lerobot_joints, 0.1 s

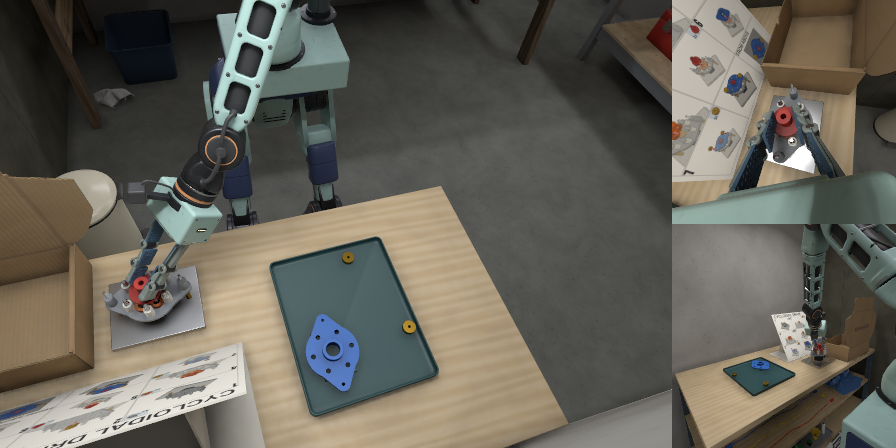R joints -8 38 -33 118 -91 11 -43, 516 -313 109, 30 -60 -74, -90 -45 0, 30. Torso joints 364. Base. Camera 905 -142 806, -51 21 -83, 27 96 8
{"j1.pos": -7.5, "j2.pos": 37.5, "j3.pos": -32.8, "j4.pos": 117.6, "j5.pos": -90.8, "j6.pos": 11.4, "j7.pos": -43.0, "grip.pos": 22, "t1.pos": 364.1, "forward.pos": 0.0, "left.pos": 0.0, "turn_left.pos": 0.0}

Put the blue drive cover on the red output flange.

{"j1.pos": -7.0, "j2.pos": 34.7, "j3.pos": -31.9, "j4.pos": 117.8, "j5.pos": -83.2, "j6.pos": 12.8, "j7.pos": -52.1, "grip.pos": 22, "t1.pos": 364.2, "forward.pos": 0.0, "left.pos": -0.1, "turn_left.pos": 0.0}
